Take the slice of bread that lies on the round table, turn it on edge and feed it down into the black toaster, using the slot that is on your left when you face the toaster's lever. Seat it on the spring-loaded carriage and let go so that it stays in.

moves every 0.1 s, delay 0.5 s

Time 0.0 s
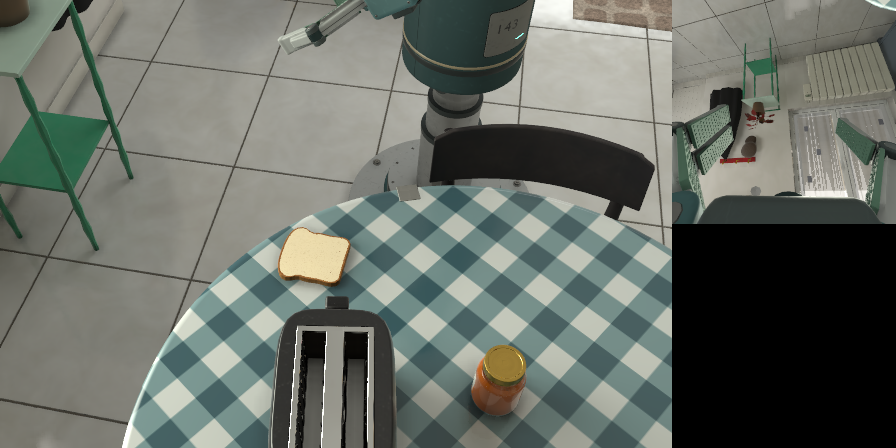C553 R485681495423558526462491408164e567526578

hold
R500501499499501500500
R500502497496501499500
R500503493492503497500
R501505490488505496500
R500509485484507495500
R500511482479509493474
R500515479475511491500
R501517476473512489500
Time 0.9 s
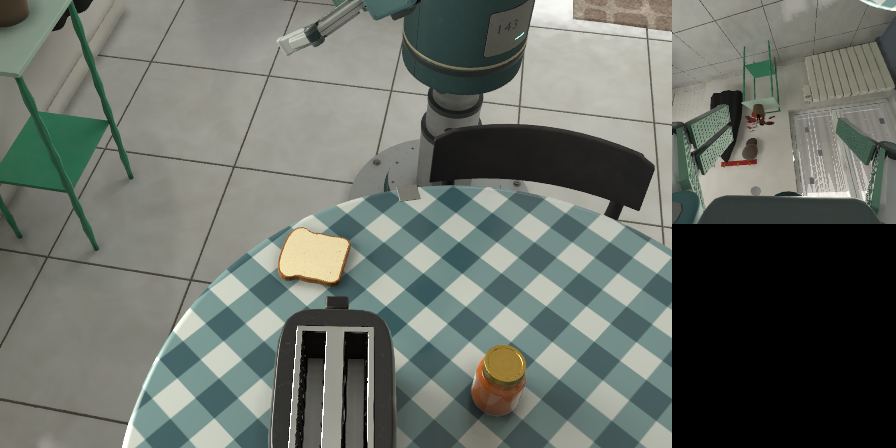C553 R485681494424560525461488409164e567526578

R501520475472513488500
R501522475473515487500
R501525474474516485500
R501527474475516484500
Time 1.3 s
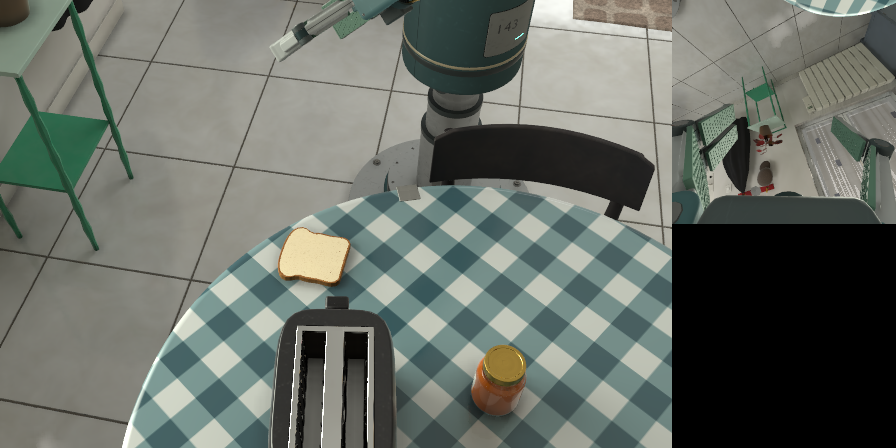C553 R485686487433572517447469421143e567525581

R501528474476516482500
R501530474478517481500
R501532475480518480500
R501534474482518479500
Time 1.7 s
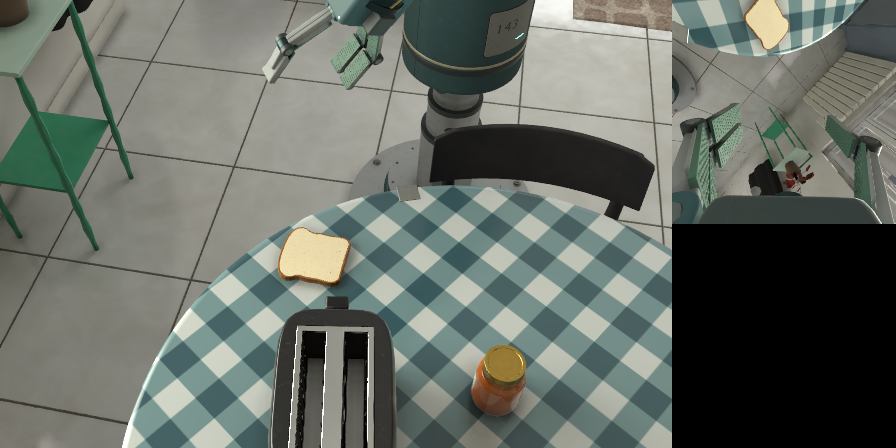C553 R485695476448586499425454452138e565525583

R500536474484516480500
R500538475487514482500
R500538477490511485500
R499537479492508488500
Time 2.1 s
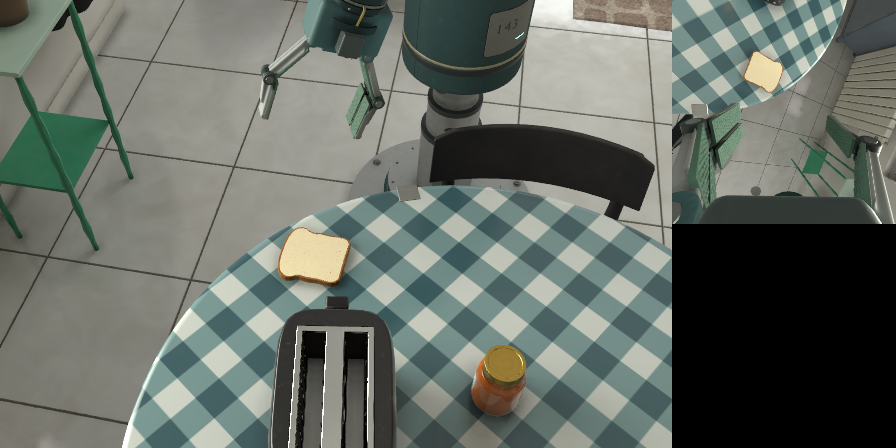C553 R486708465469593480406467489138e558527576

R499533483495505492500
R498528487498502495500
R499521490
R499514493501500499500
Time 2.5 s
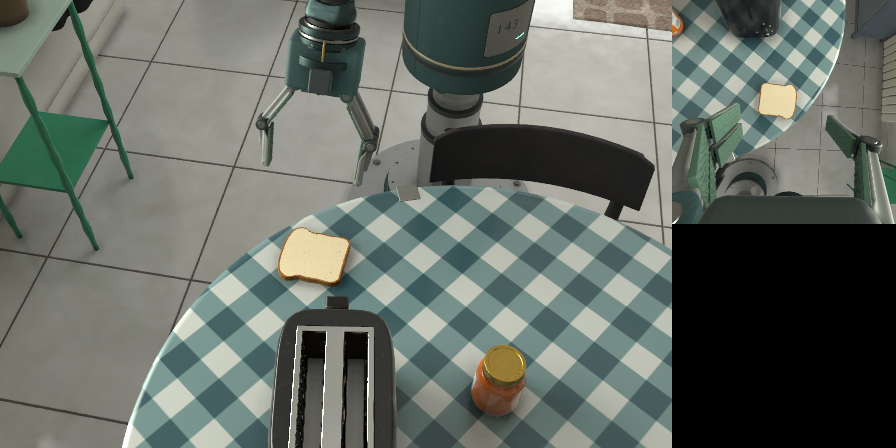C553 R486722455486593466402491515138e545534561

R500507497
hold
hold
hold
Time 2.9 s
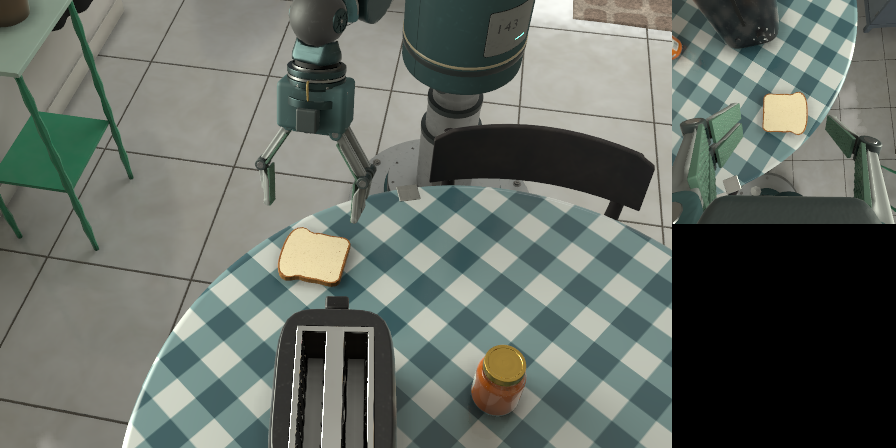C553 R485738447495591459403506524138e533543546

hold
R500503499
R499507497
R498513494
R498518492
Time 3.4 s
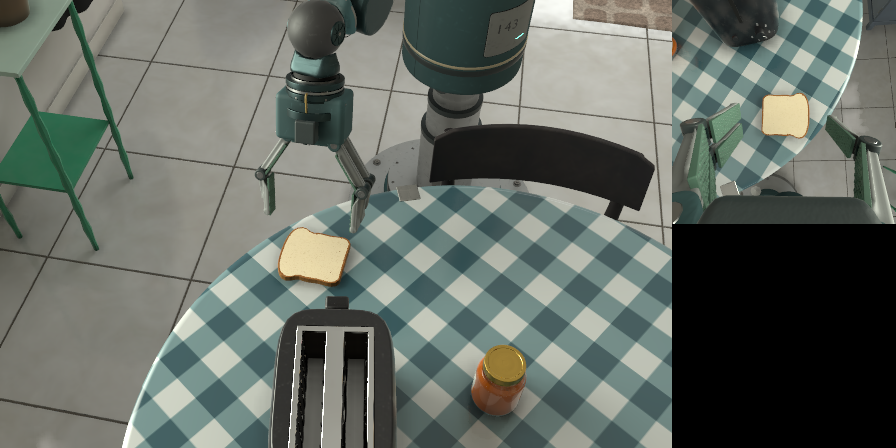C553 R485741445495591459403506524138e531546542

R497523490
R497525489
R497524489
R498521491
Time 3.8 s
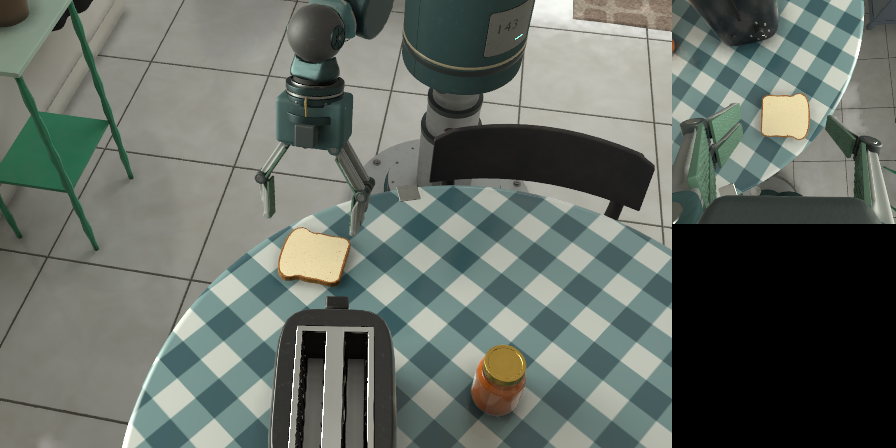C553 R485743445495591459403506524138e530547540

R498516493
R499512494500501500470
R500507497
R500504498
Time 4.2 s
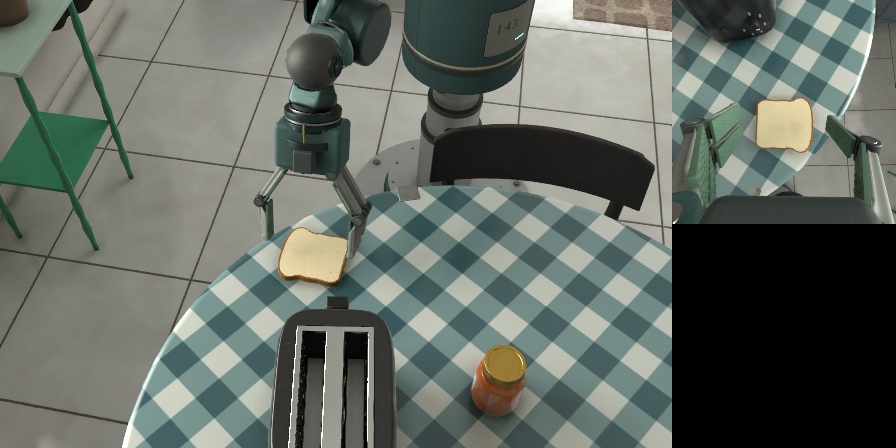C553 R484754440495591459403506524138e525554531

hold
hold
hold
hold
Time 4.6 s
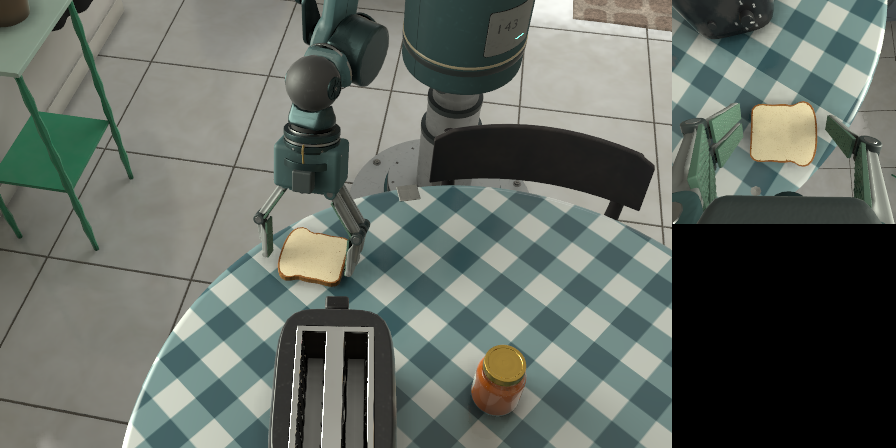C553 R483760437495591459403506525138e522561525

hold
hold
R497501500500501500500
R494501500500502500500
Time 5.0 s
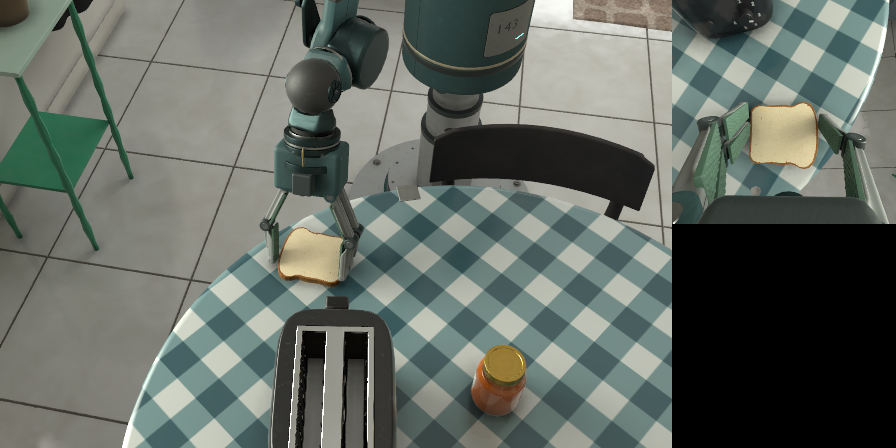C553 R483761437495591459403506525109e522561524

R489500500500505500500
R483500500500508500500
R477500499500510500500
R473500499500513501500
R469500499500515501500
R467500499500515501500
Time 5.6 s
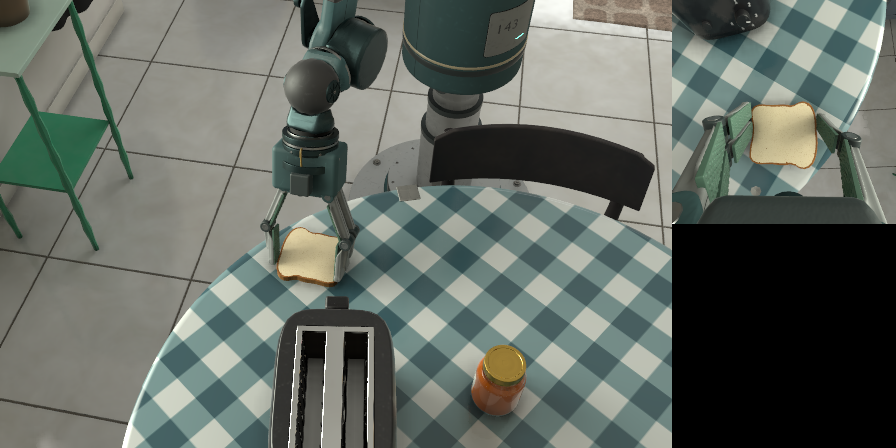C553 R482761436494591459404506527108e521562524

R467501499499515501500
R471500499499514501500
R476500499500512501500
R482500499500509502500
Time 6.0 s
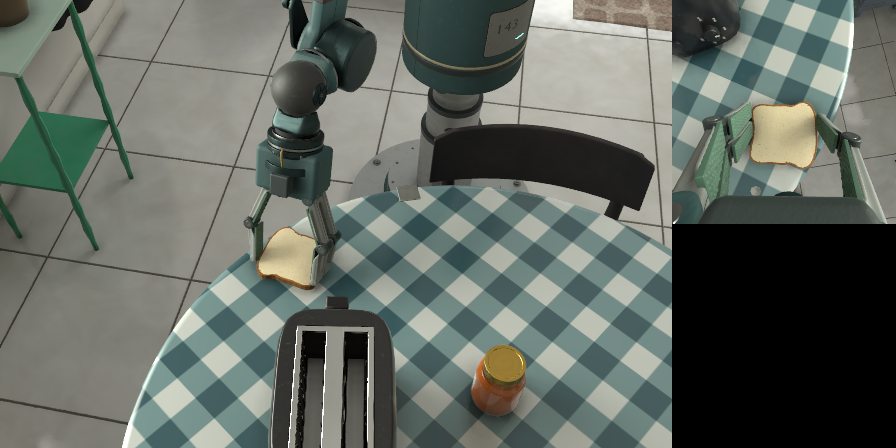C553 R474761436490591460408507538108e519562524

R487500500500506502500
R492500500500504501500
hold
hold
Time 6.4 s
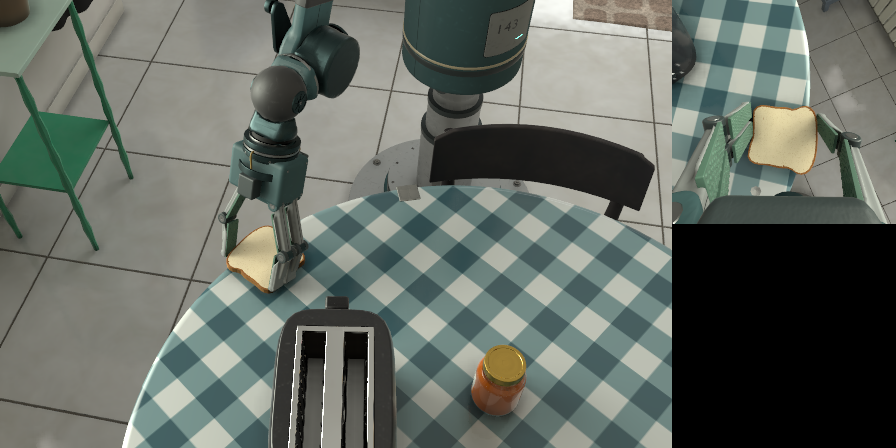C553 R459761436481591464420507560108e515564524

hold
hold
R500500500
hold
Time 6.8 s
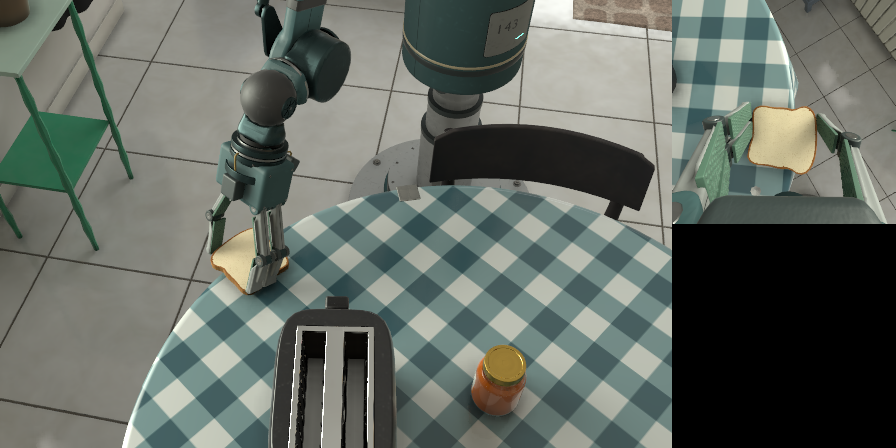C553 R452761436477591466427507568108e514565524

hold
hold
hold
hold
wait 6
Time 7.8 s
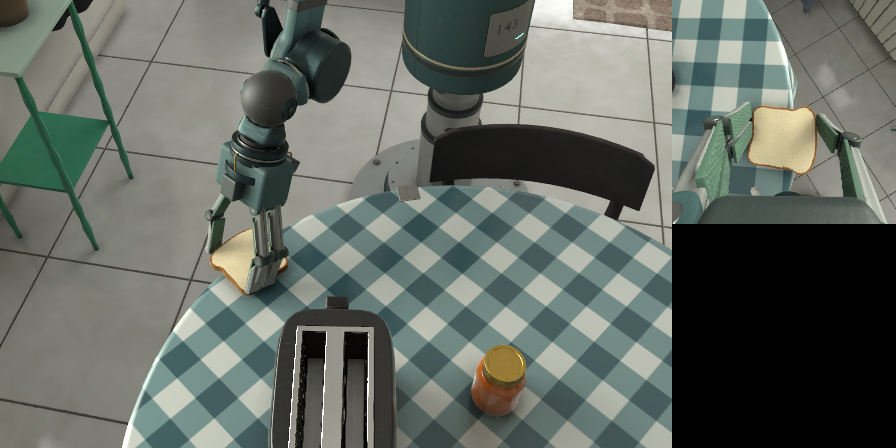C553 R452761435476591466427506568108e514565524

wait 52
R500500501499500499519
R502500503497501497500
R503499506495502493500
R504499508493503490500
R504499510491503487500
R505500510490502486500
R501500510490501485495
R499500509490500485491
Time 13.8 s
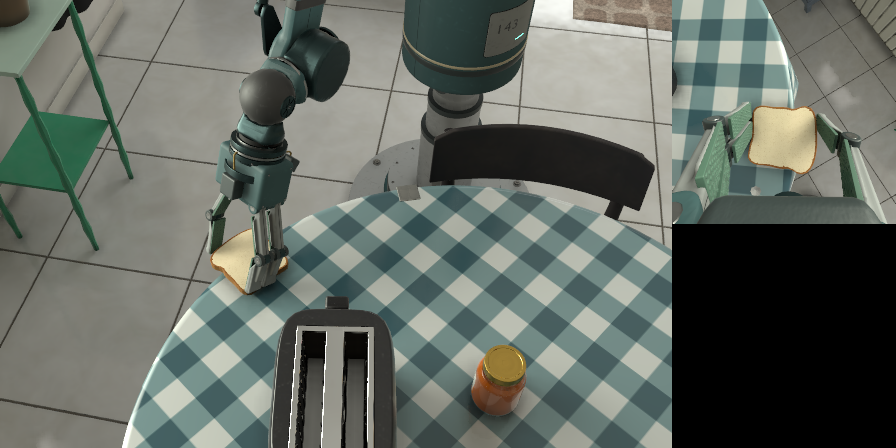C553 R453761436478591464428509569108e514565524

R496501509489499485500
R495501508488498485480
R493503507488498485500
R494503507489498485485
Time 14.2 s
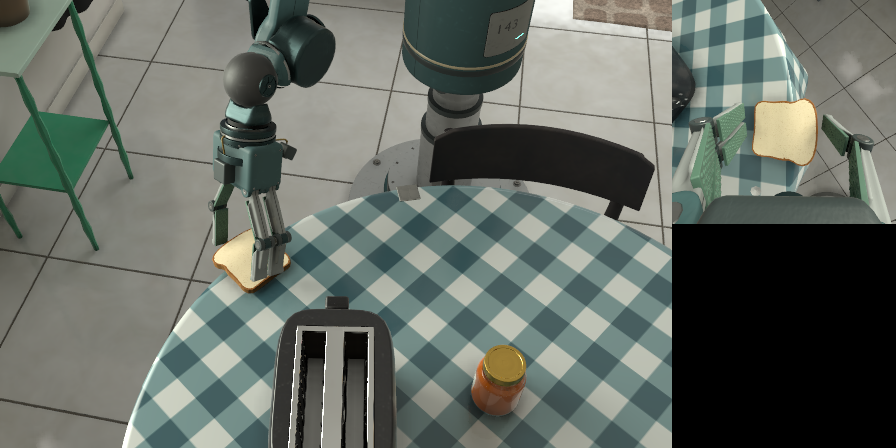C553 R455761440491588454434530569127e507565529

R493505507488497486500
R493505507488497486477
R494505506489497487500
R496504505491497489471
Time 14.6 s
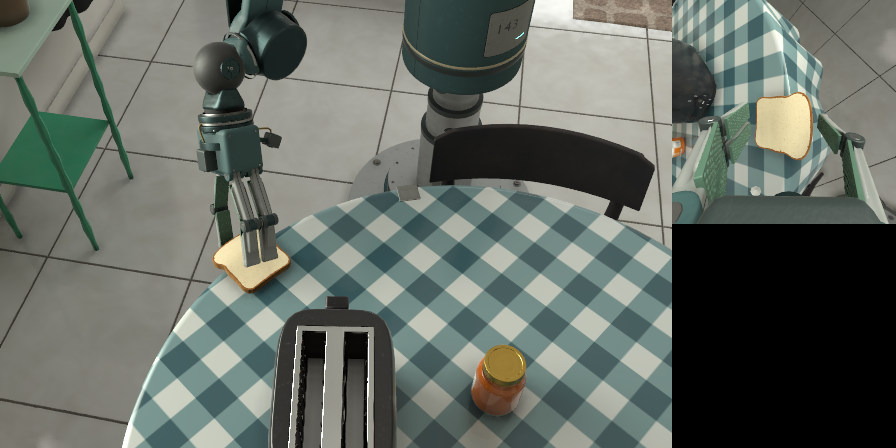C553 R453761444510579440443554562108e494570534

R497502503494498492500
R499499501496499495471
R501497499
R502497498500499499472
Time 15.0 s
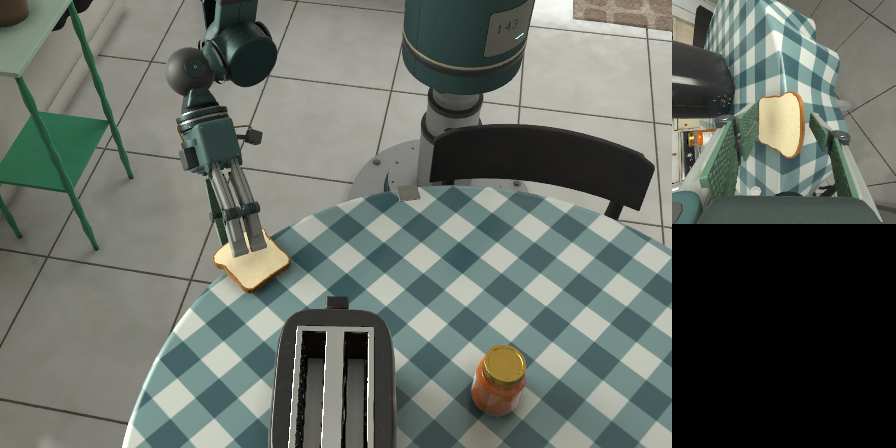C553 R451762446525566429453573551088e479582538

R502497498
R500499499500500500500
hold
R500500500
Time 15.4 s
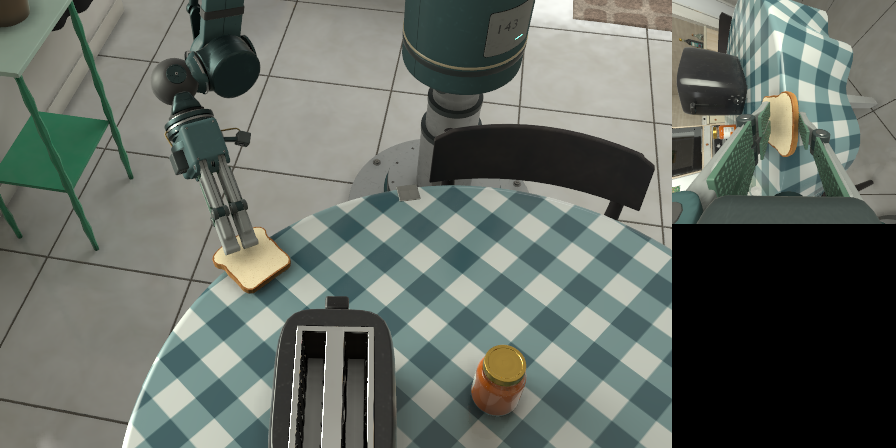C553 R449763448535552422464585539039e470591539

hold
hold
R501497500501499501500
R502492499502498502500
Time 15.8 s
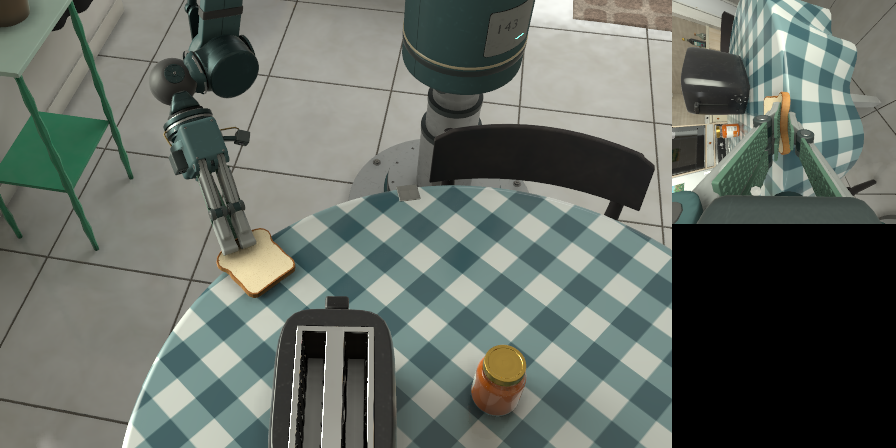C553 R450762447536551422464585539012e471590539

R504485497504497504500
R505478495506497506500
R508471493508497508500
R510468491510497510500
R512466489511498512500
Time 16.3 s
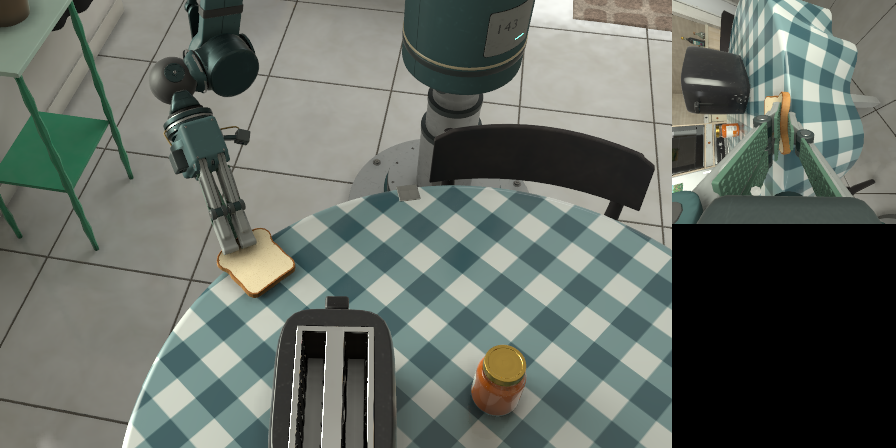C553 R450761447537552423463584540011e472590539

R512465488510500512500
R512468489509501512500
R510472491508501511500
R508479492506501508500
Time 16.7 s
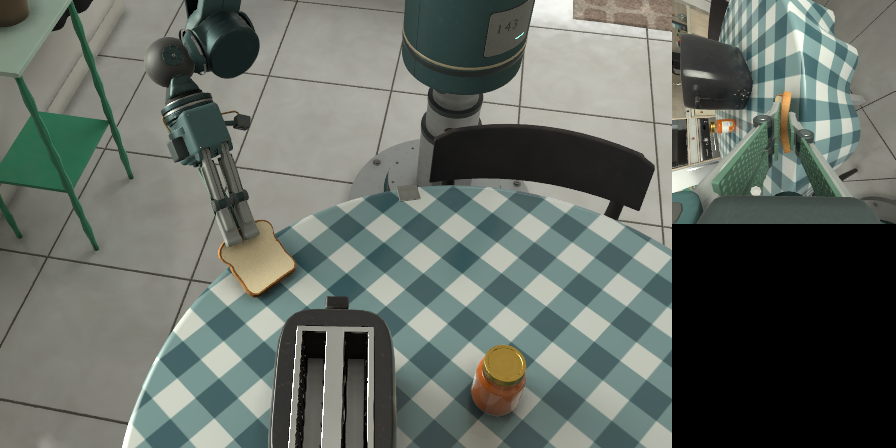C553 R453750445535564431453575546011e482577541

R504487495503501505500
R502495497501501503500
hold
R501500500
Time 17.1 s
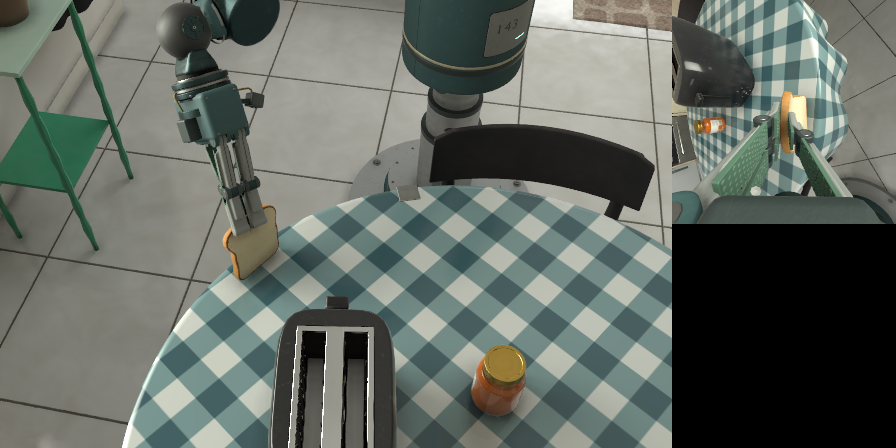C553 R458736440524579444440557556011e504557544

hold
hold
hold
R501496498500499501500
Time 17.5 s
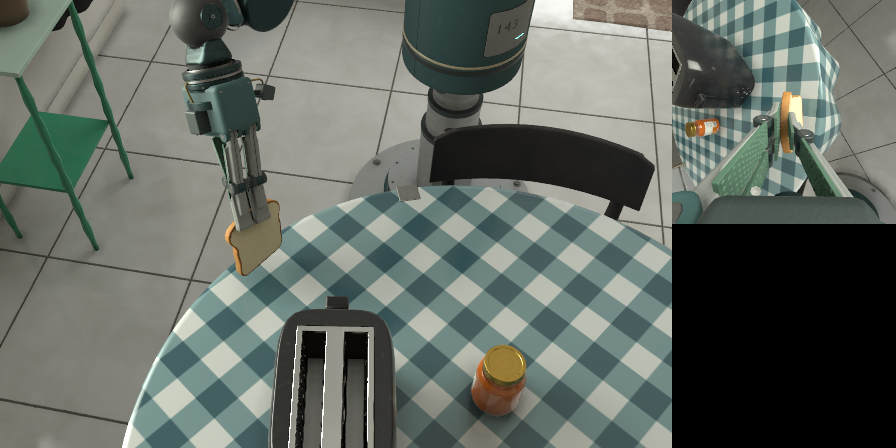C553 R460731438517584449437549560011e514551547

R502493495500498502500
R504487491501497504500
R505482488502496505500
R508474484503494507500
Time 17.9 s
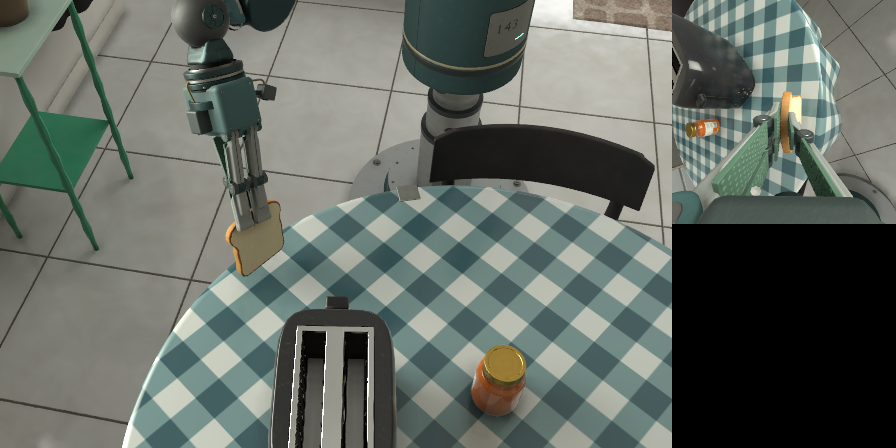C553 R460731439517584448437550560011e514551547

R510469480503493510500
R512464476502492512500
R512460475502491512500
R513459474503491512500
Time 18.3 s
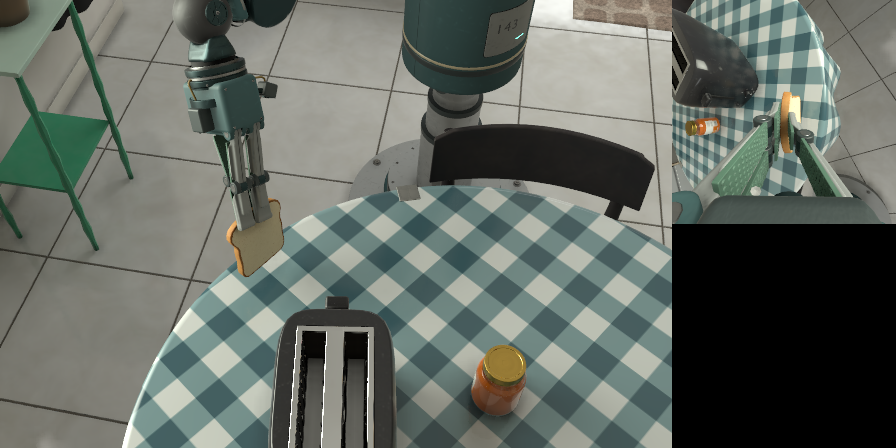C553 R461728436516585449434547558011e517549547

R513460473502492512500
R513461473502492512500
R513462473502491512500
R514467471501491511500
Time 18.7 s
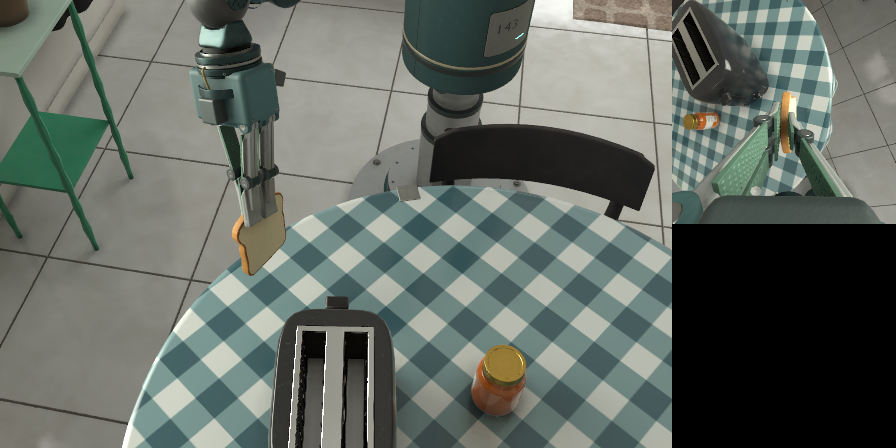C553 R465712427508590456420532551011e528542551

R515474469501492508500
R517481466501492506500
R517488464502492504500
R519495462501492502500
